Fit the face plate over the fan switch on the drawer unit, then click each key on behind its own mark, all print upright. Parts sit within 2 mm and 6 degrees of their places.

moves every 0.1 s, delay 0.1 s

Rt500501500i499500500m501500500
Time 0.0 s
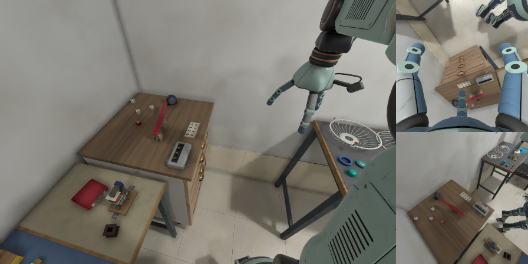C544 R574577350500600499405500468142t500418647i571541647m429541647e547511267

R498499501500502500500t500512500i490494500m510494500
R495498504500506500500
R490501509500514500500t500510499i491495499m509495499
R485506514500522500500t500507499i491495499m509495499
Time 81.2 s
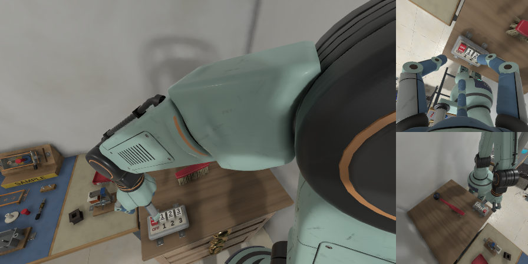C544 R459624296500600500595500531065t500459646i535520647m465520646e526513267

hold
hold
hold
hold
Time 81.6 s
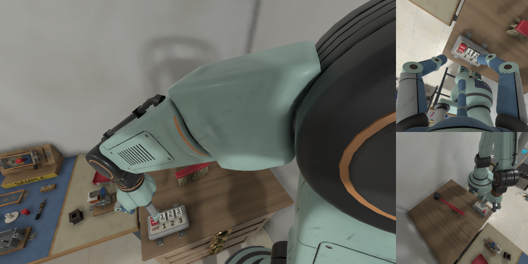C544 R459624296500600500595500531065t500459646i535520647m465520646e526513267

done
